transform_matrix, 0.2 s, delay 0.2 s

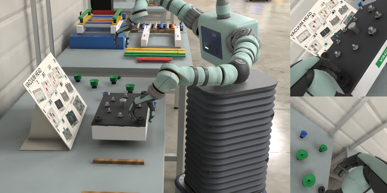R 472 -287 218, 0 0 -100, 64 -77 0, 38, tips 12 14 104, 20 64 106, 6 65 105. L 633 413 123, -1 0 -100, -80 60 0, 45, tips 13 -12 105, 20 -72 105, 5 -66 105. Base. Camera 1133 1682 750, -35 -86 -37, -93 37 0
right matrix: 0.769 0.639 -0.002 0.472 0.639 -0.769 -0.005 -0.287 -0.005 0.003 -1.000 0.218; gripper: 0.038; thumb: 0.012 0.014 0.104; index: 0.020 0.064 0.106; middle: 0.006 0.065 0.105
left matrix: -0.595 -0.803 -0.005 0.633 -0.803 0.595 -0.001 0.413 0.004 0.003 -1.000 0.123; gripper: 0.045; thumb: 0.013 -0.012 0.105; index: 0.020 -0.072 0.105; middle: 0.005 -0.066 0.105
base: 0.000 0.000 0.000

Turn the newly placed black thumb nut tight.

right matrix: 0.769 0.639 0.001 0.471 0.639 -0.769 -0.004 -0.288 -0.002 0.003 -1.000 0.218; thumb: 0.013 0.014 0.104
left matrix: -0.600 -0.800 -0.004 0.609 -0.800 0.600 -0.001 0.395 0.004 0.003 -1.000 0.124; gripper: 0.042; thumb: 0.014 -0.012 0.104; index: 0.020 -0.067 0.105
